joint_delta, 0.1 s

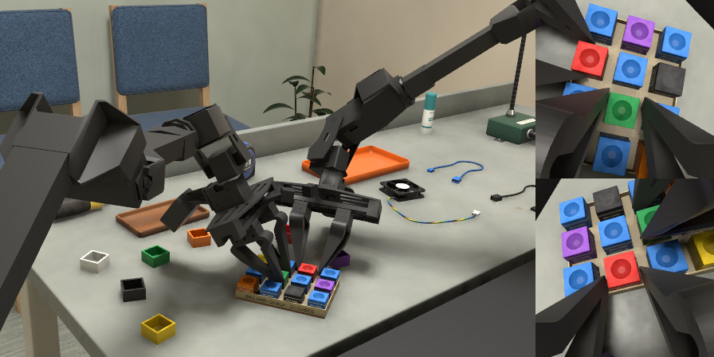R joints 37 31 99 50 59 63, 334 -96 21, -36 55 -75, 84 54 0, 25. L joints 51 57 42 31 85 80, 336 -40 29, -43 -28 -86, -55 84 0, 25. Camera -211 437 446, 72 -59 -37, -62 -78 5

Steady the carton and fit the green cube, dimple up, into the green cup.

R500500500501500500500 L500500501502498499486
